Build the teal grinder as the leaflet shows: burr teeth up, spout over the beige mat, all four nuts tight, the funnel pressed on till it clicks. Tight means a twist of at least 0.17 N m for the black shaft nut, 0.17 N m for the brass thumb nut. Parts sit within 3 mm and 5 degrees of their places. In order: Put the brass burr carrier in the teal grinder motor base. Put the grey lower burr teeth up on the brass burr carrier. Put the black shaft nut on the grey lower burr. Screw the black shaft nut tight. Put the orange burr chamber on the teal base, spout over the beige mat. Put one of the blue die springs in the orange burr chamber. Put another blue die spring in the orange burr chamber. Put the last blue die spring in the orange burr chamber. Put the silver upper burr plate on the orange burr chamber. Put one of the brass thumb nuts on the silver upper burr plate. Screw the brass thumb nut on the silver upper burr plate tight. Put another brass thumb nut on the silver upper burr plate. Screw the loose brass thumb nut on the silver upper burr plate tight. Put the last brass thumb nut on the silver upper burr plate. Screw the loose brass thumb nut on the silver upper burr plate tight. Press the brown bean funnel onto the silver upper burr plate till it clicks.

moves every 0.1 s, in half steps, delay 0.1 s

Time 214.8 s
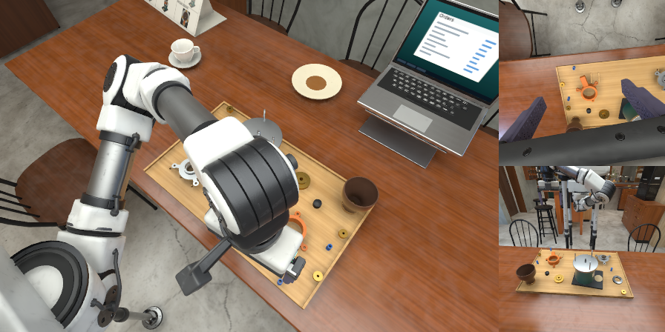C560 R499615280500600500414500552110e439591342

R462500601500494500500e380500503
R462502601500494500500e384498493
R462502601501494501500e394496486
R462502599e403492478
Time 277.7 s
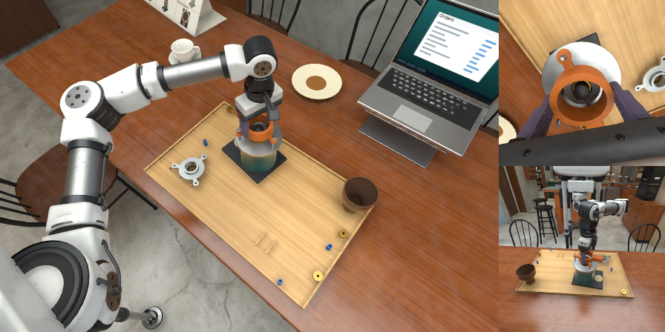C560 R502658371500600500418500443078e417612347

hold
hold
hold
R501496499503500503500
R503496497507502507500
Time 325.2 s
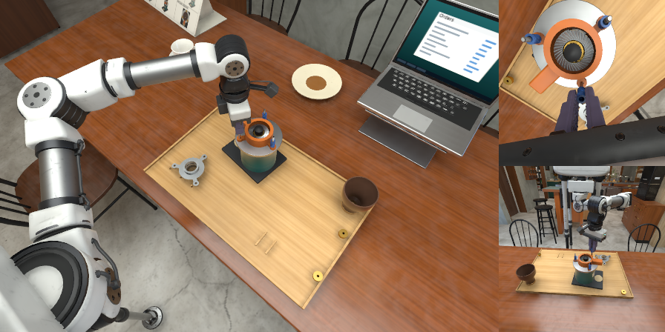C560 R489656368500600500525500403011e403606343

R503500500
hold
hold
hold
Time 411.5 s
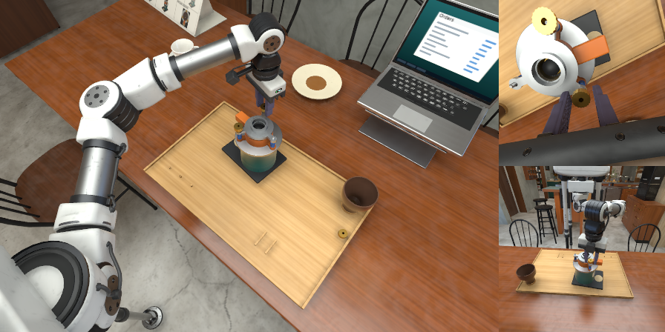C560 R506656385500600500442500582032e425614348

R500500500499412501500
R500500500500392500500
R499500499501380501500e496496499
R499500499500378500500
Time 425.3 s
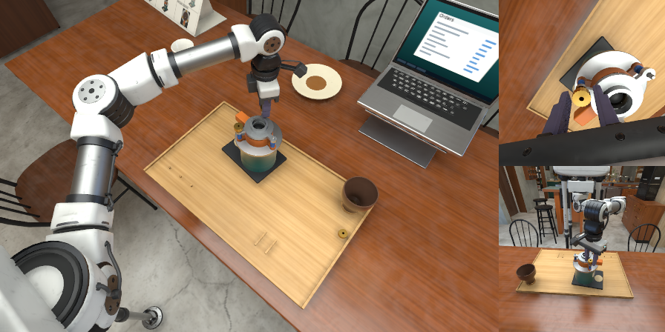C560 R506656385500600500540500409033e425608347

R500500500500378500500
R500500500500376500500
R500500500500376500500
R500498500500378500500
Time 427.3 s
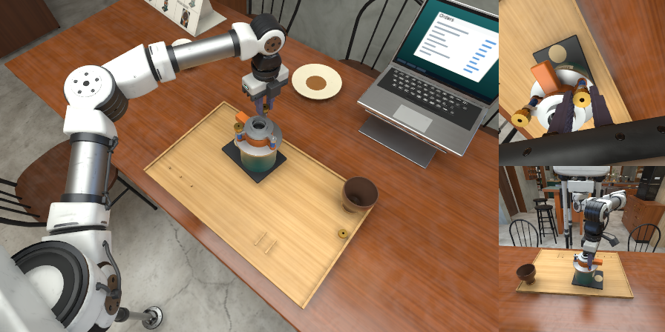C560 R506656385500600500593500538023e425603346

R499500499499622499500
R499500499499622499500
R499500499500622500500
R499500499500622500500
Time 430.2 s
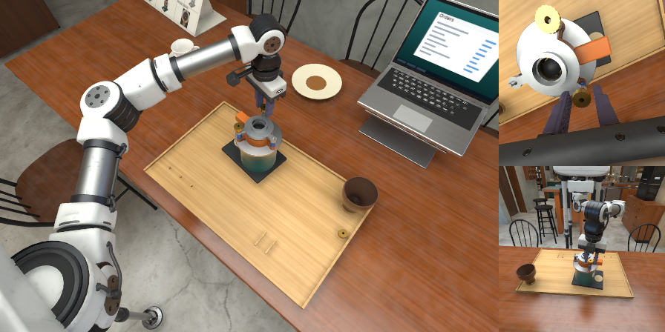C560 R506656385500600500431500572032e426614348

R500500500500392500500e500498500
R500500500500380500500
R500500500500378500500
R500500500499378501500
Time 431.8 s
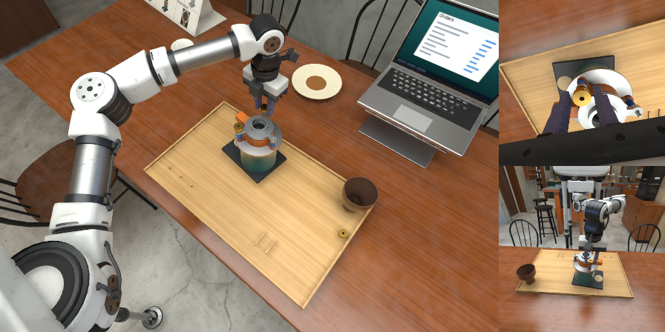C560 R506656385500600500588500453032e425606347

R500500500500378500500
R500500500499378501500
R500500500499378501500
R500500500501378501500
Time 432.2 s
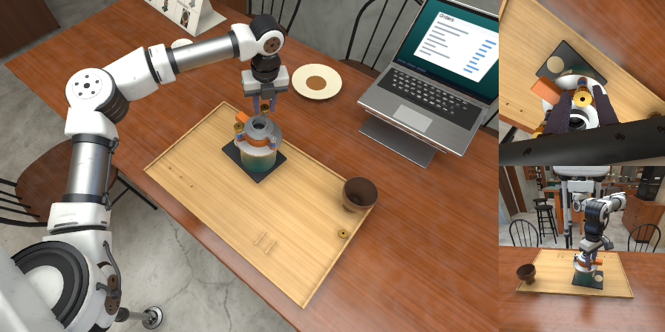C560 R506656385500600500592500538032e425603346

R500500500501378501500
R500500500500378500500
R500498500500382500485e503490497
R500500500499400501500
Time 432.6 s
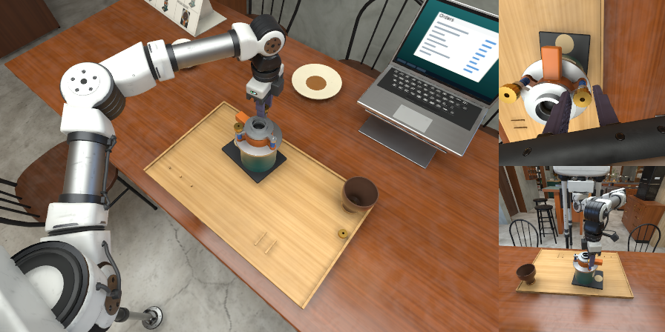C560 R506656385500600501531499595032e425599345

R500500500499424501500
R500500500500458500500
R500498500501484499500
hold
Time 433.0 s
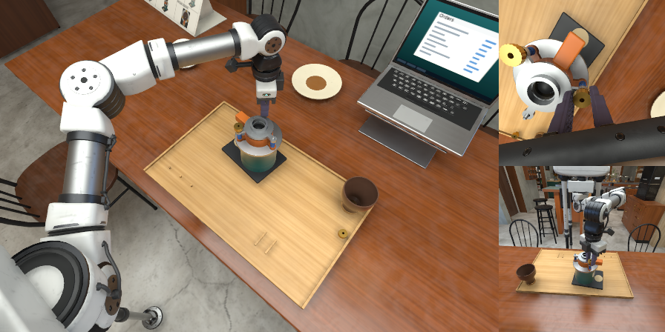C560 R506656385500600500495500600023e426598345

hold
R500498500500502500493
R500498500500502500504
hold
hold
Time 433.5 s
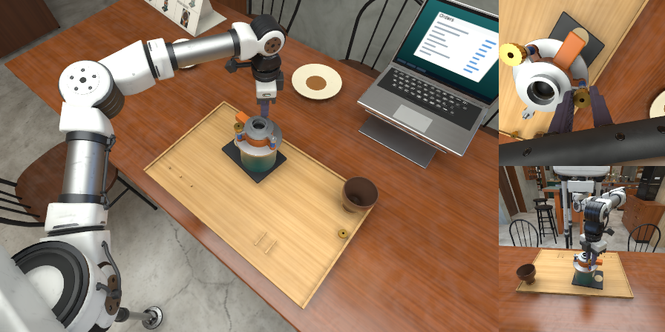C560 R506656385500600500495500600023e425598345

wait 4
R500496500500526500500
R500496500500556500500
R500496500500588500500
R500496500500610500500
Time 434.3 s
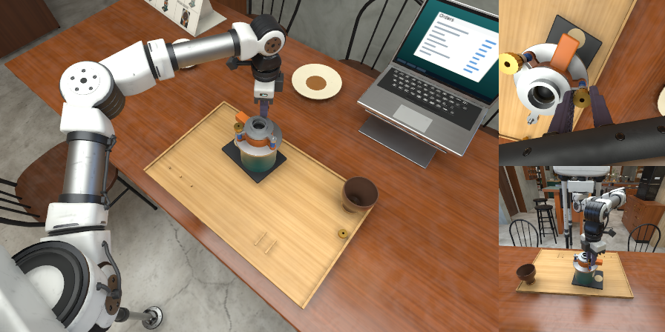C560 R506656385500600500522500598023e425600345

R501496499500620500500
R501496499499622499500
R500496497499622499500
R499496499501622499500
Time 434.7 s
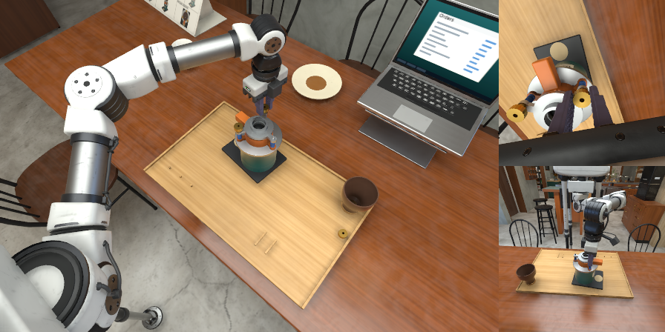C560 R506657385500600500588500548023e425603346

R499498499501622499500
R499498499499622499500
R499498499499622499500
R499496499499622499500
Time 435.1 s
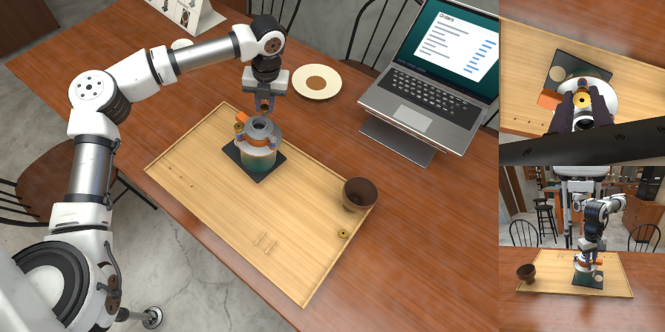C560 R507657385500600500593500463023e425606347

R497498497500622500500
R497498497500622500500
R497498497500622500500
R496496499500622500500
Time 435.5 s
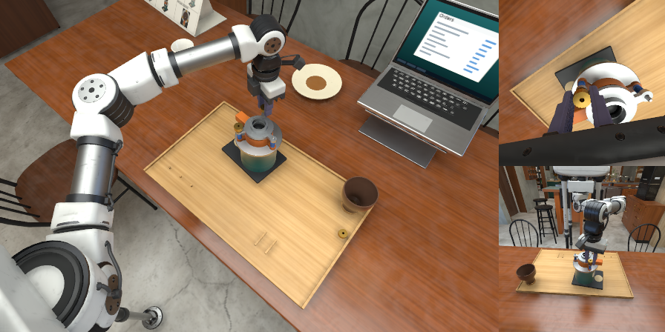C560 R507657385500600500531500405023e425609348

R497498500500624500500
R497498500500624500500
R497496500500622500500
R497496500500622500500
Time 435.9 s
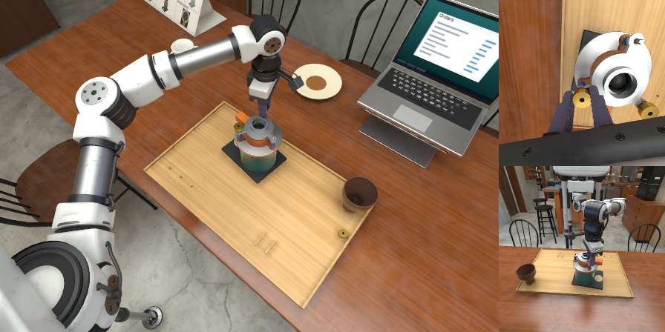C560 R507657385500600500446500416023e425611348

R497496500500622500500
R497496500500622500500
R497496500500622500500
R499496501500618500500
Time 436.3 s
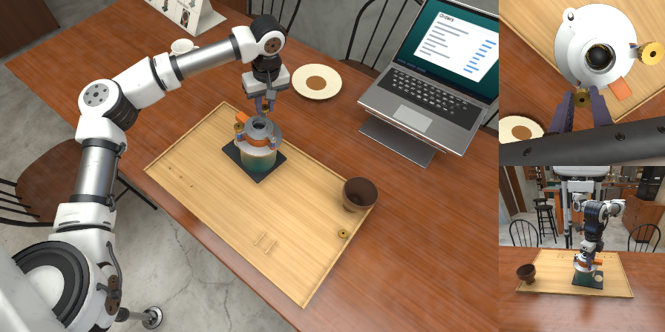C560 R506657384500600500401500488023e426613348

R499496501500590500500
R500500500500472500500
hold
R499500499
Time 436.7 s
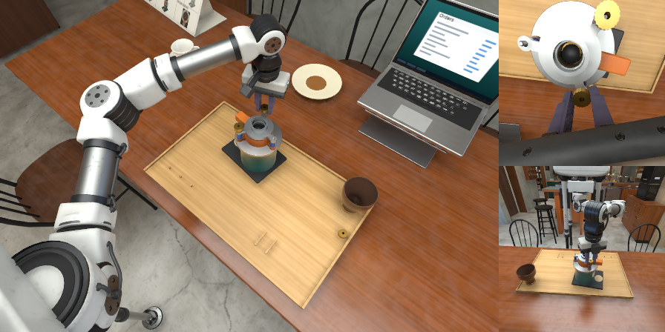C560 R506657385500600500400500509023e426613348

hold
hold
R497500500500514500500
R497500500500528500500
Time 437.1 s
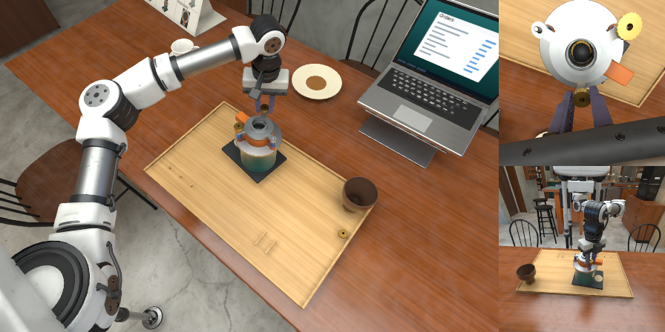C560 R506657385500600500401500510023e426613348

R497500500500536500500
R497500500500538500500
R497500500500540500500
R497500500500536500500
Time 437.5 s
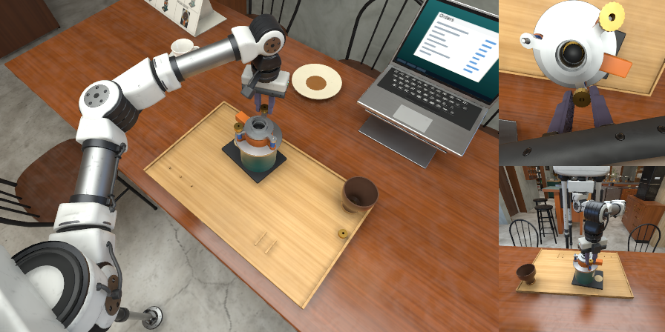C560 R506657385500600500406500534024e425613348

R497500500500524500500
hold
hold
R497500500500510500500
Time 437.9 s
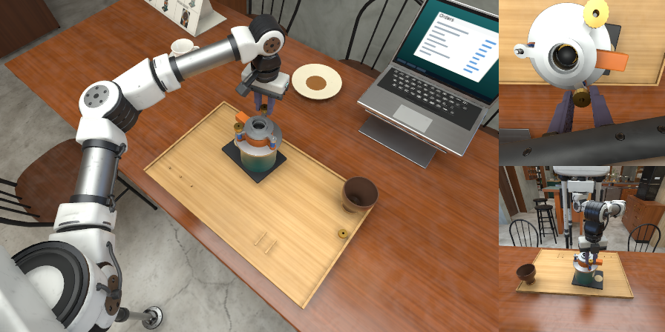C560 R506657385500600500410500543024e425614348

R497500500500520500500
R497500500500524500500
R497500500501522501500
R497500500501514501500
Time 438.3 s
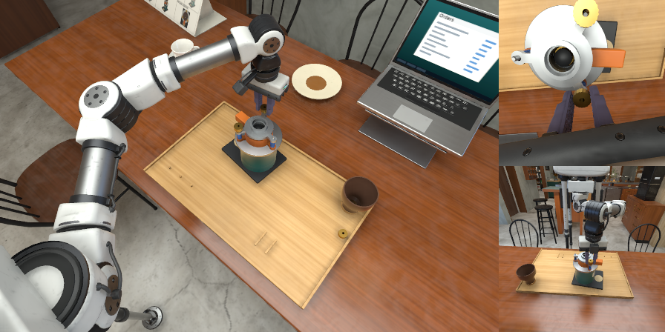C560 R506656384500600500417500555024e425614348

hold
hold
R499500501500510500500
R499500501500518500500
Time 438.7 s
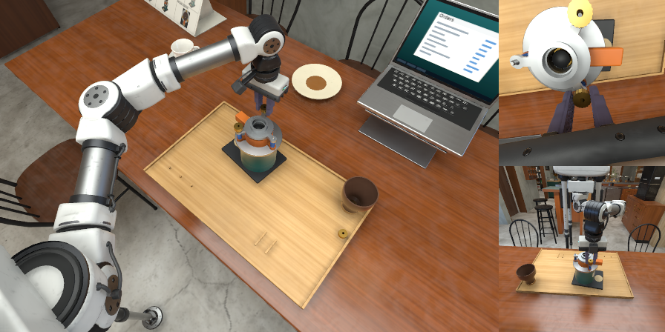C560 R506656384500600500419500559023e425614348

R499500501500522500500
R497500500499522501500
R497500500499514501500
R499500501500506500500
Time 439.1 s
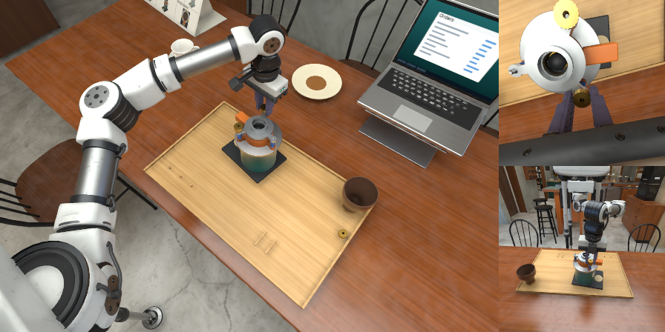C560 R506656384500600500428500569023e425614348

hold
hold
R499500501500510500500
R499500501500518500500
R499500501500522500500
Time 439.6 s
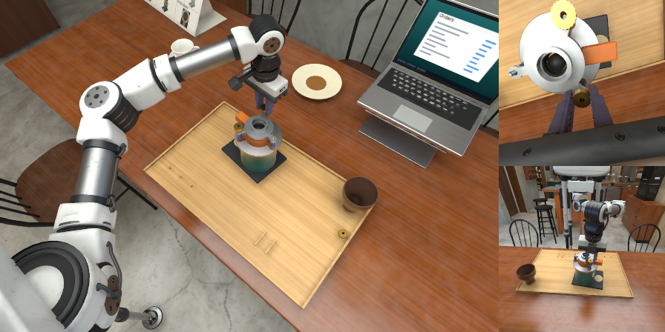C560 R506656385500600500431500572023e425614348

R497500500500522500500
R497500500500516500500
hold
hold
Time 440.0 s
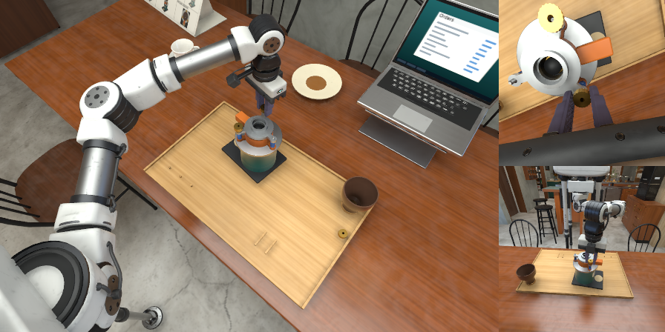C560 R506656385500600500439500579023e425614348

R500500500500500500500
hold
hold
hold
R500500500500500500514
R500500500500500500509
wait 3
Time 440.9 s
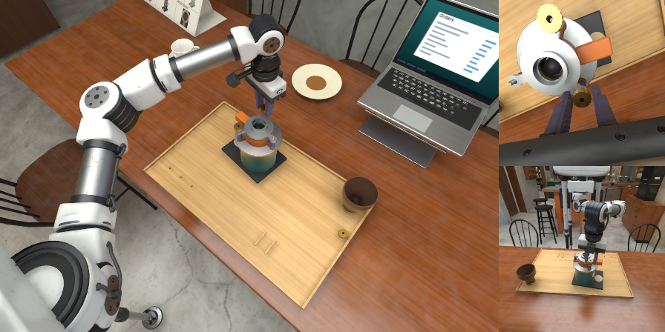C560 R506656385500600500439500579032e425614348

hold
hold
R499500501500482500500
R497500500501456501500
R497500500500424503500
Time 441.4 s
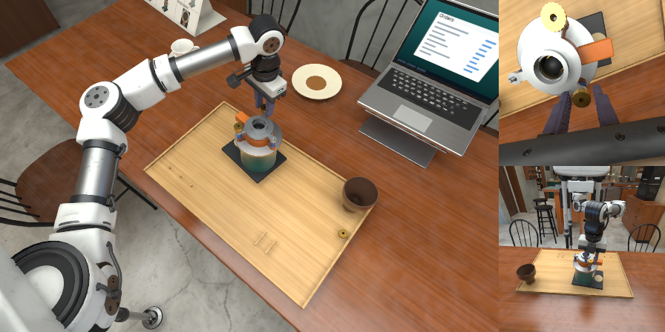C560 R506656385500600500428500570032e425614348

R500500500499402501500
R500500500500390500500
R500500500500386500500
R500500500500384500500
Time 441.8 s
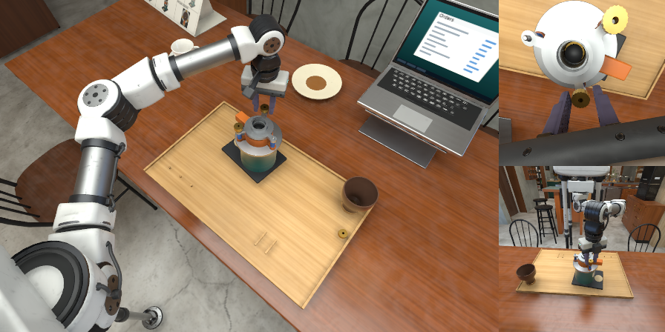C560 R506657385500600500400500502032e425612348

R500500500500384500500
R500500500500384500500
R500500500500386500500
R500500500500386500500
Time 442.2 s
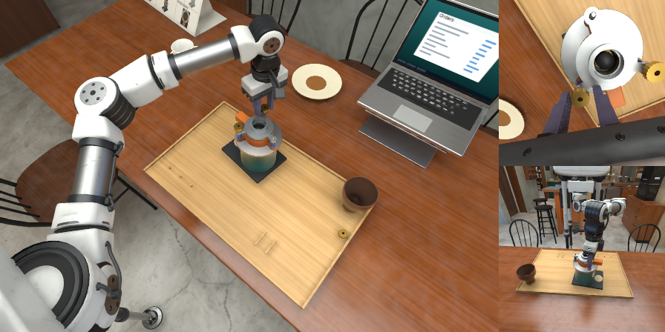C560 R506657385500600500431500427032e425610348

R500500500500386500485
R500500500500402500500
R500500500500424500500e500500500
R500500500500454500500
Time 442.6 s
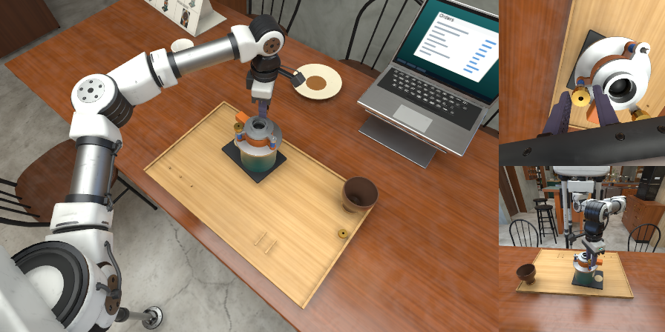C560 R506657385500600500494500400024e425608347

hold
R500500500500496500500
R500500500500500500493
R500500500500500500504
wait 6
R500502500500526500500
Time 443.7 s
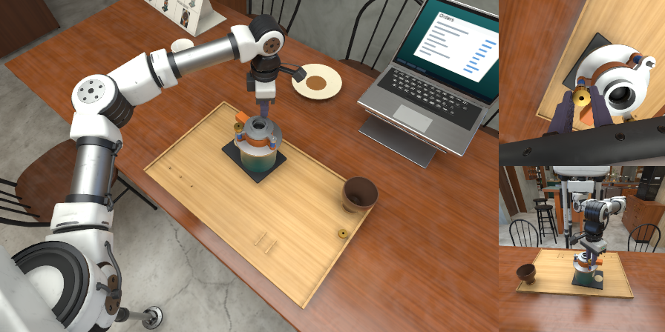C560 R506657385500600500503500400023e425609347

R500502500500556500500
R500502500500588500500
R500500500500474500500
hold
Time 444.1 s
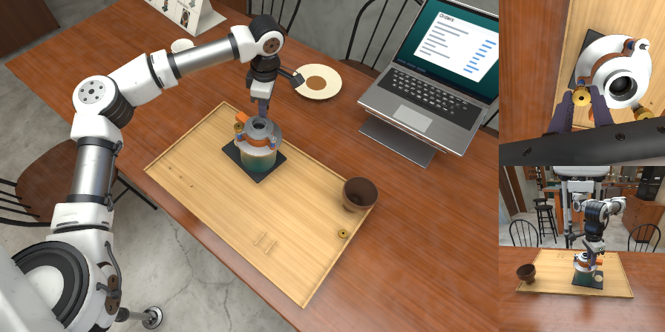C560 R506657385500600500465501406024e425609348

hold
hold
hold
R500500500500514500500
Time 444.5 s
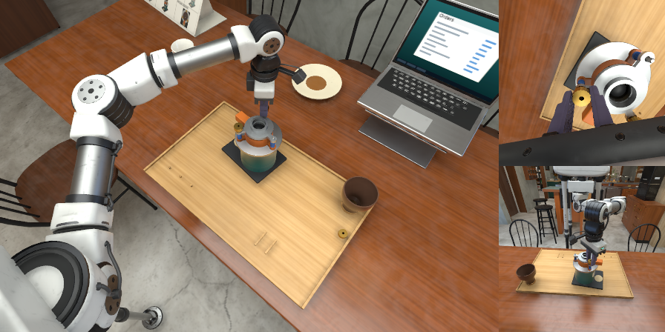C560 R506657385500600500496500400023e425609347

R501500499500528500500
R501500499499536499500
R501500499497538500500
R500500500499538501500
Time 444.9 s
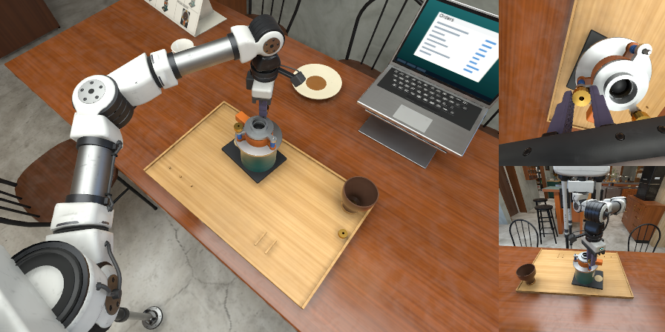C560 R506657385500600500478500402024e425610348

R500500500500534500500
R499500499500522500500
hold
hold
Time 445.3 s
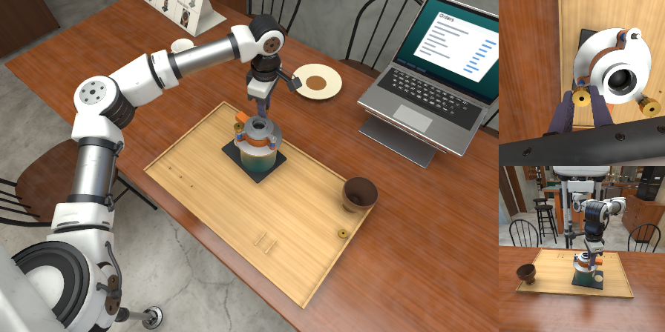C560 R506657385500600500459500409023e425610348

R500500497500508500500
R500500497500516500500
R500500497500522500500
R500500497500522500500
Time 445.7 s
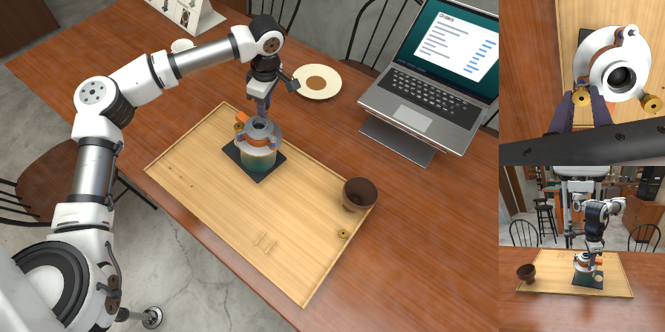C560 R506657385500600500453500412023e425610348

R500500497499516501500
hold
hold
R500500497500510500500
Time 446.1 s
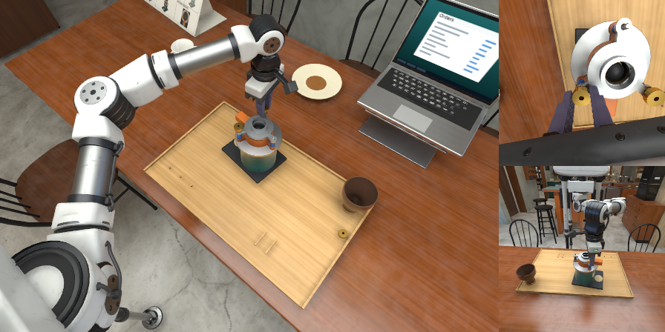C560 R506657385500600500446500416023e425610348

R500500497500518500500
R500500497500524500500
R500500497500522500500
R500500497499514501500
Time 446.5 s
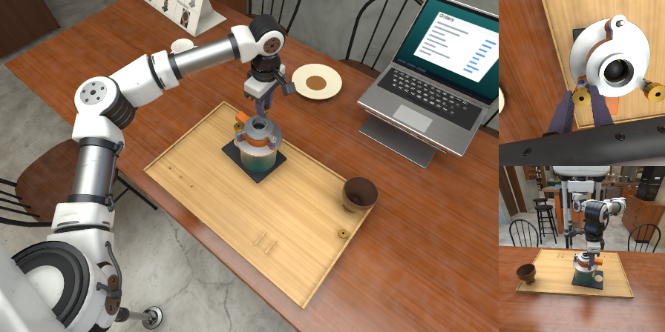C560 R506657385500600500436500423024e425610348

hold
hold
R499500499500510500500
R499500499500520500500
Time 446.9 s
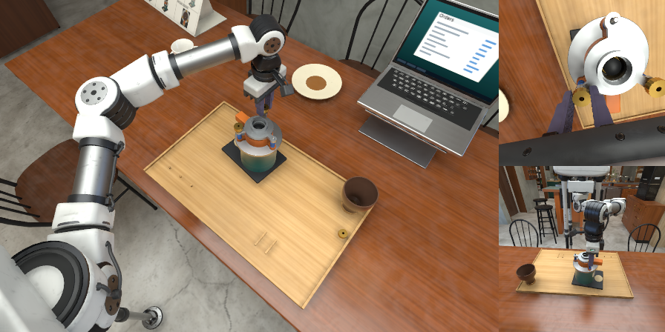C560 R506657385500600500433500426024e425611348

R499500499500524500500
R500500497500522500500
R500500497499514501500
hold
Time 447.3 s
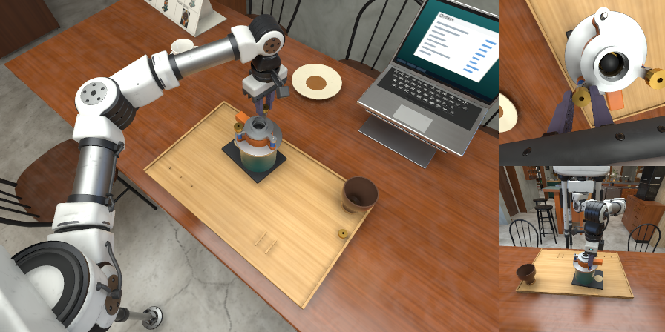C560 R506657385500600501423500437024e425611348

hold
R499500499500524500500
R499500499500554500500
R499500499500582500500
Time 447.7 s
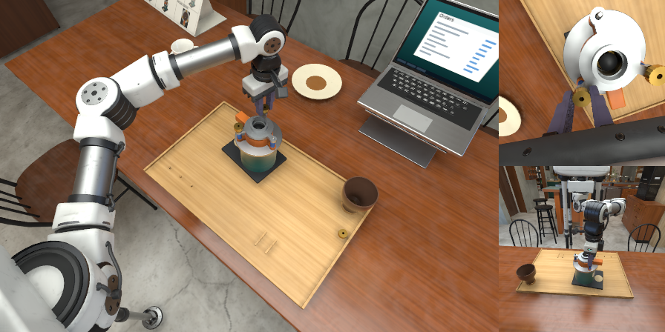C560 R506657385500600500415500447024e425611348

R499500499500602500500
R500500500500500500500
hold
hold
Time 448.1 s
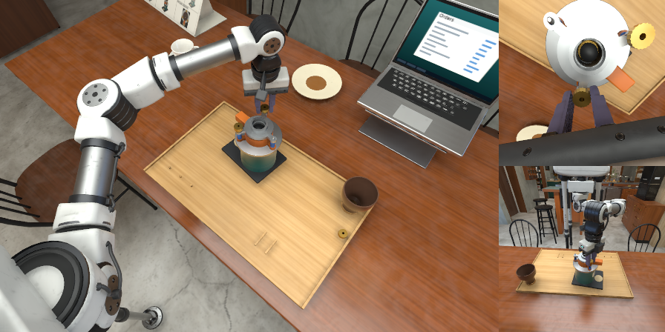C560 R506657385500600501405500468024e425612348

hold
hold
R500500500500502500500
R499500499500514500500
R497500497500528500500
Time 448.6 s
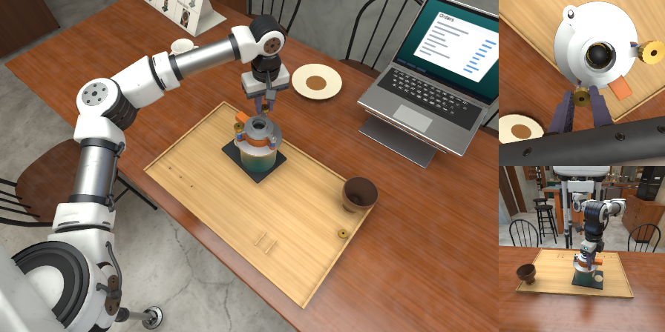C560 R506657385500600501405500469023e425612348

R497500497500538500500
R496500499499538501500
R497500500499538501500
R497500500500536500500
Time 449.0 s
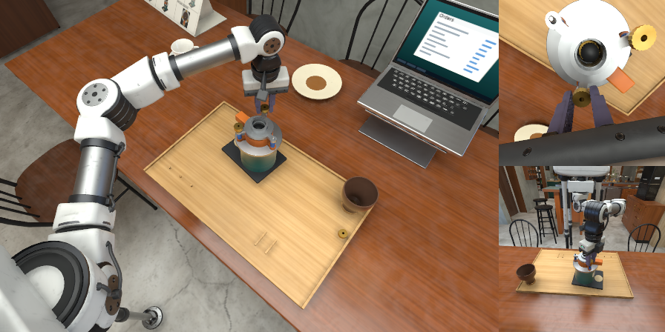C560 R506657385500600500400500493024e425612348

R497500497500524500500
hold
hold
R497500500499510501500
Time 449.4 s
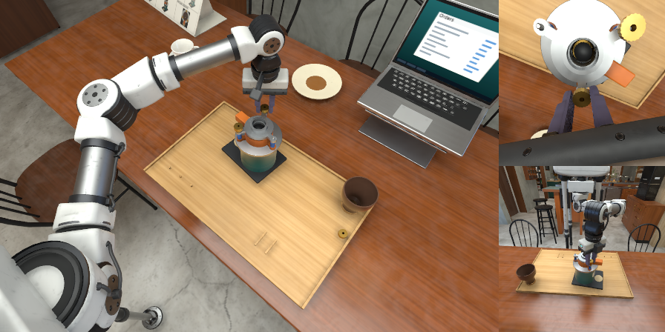C560 R506657385501600500400501503023e425612348

R497500500499518501500
R497500500500522500500
R497500500500520500500
R497500500500514500500
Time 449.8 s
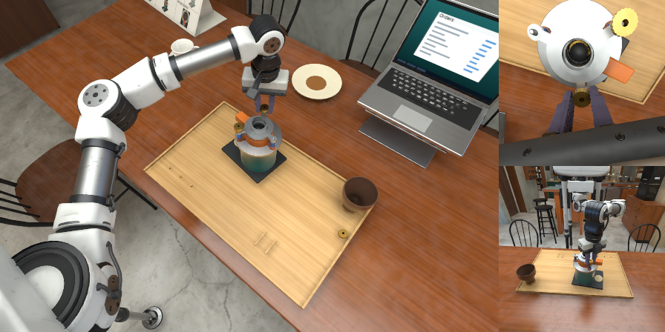C560 R506657385501600500401501517023e425613348

hold
hold
R497500500501510501500
R497500500501518501500
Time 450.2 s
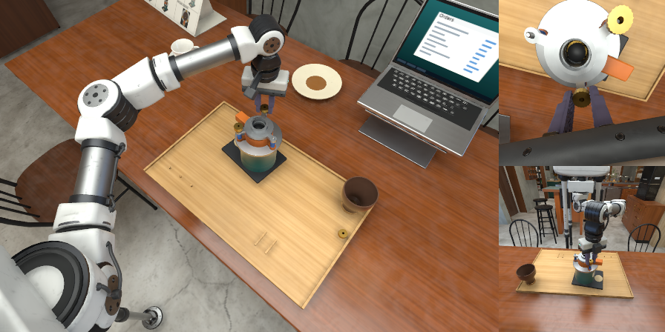C560 R506657385500600500402500521023e425613348

R497500500500524500500
R497500500500522500500
R497500500500516500500
hold
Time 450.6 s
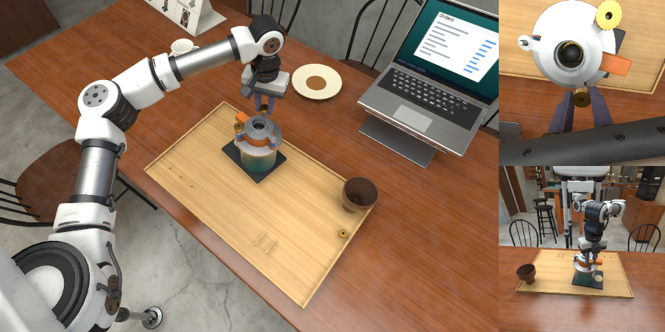C560 R506657385501600500406501533023e425613348

hold
R497500500500510500500
R497500500500520500500
R496500501501524501500
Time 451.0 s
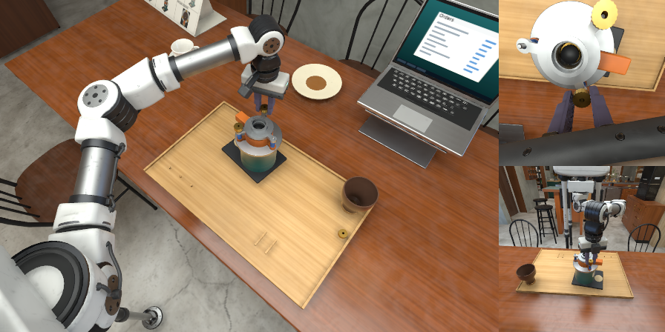C560 R506657384501600500408501539024e425613348

R496500501501522501500
R497500500500514500500
hold
hold
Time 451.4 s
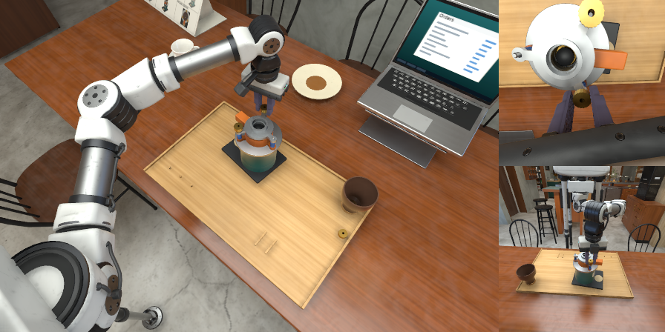C560 R506657384501600500412501548024e425613348

R497500503499502501515
R497500503499502501509
hold
hold
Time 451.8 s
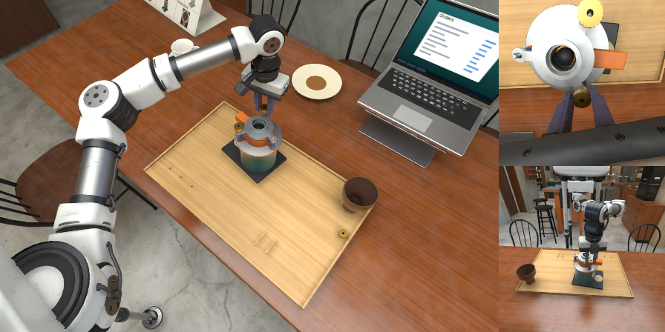C560 R506657385500600500412500548039e425613348

R500500500501496501500
R501500499501476501500
R501498499500450500500
R500498500500420500500
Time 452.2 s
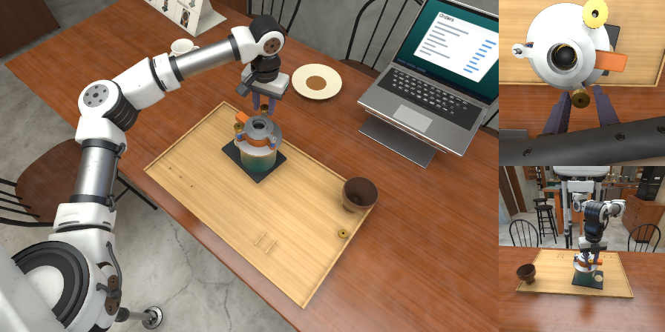C560 R506657385500600500405500532033e425613348

R499500501500398500500
R500500500500386500500
R500500500500384500500
R500500500500386500500
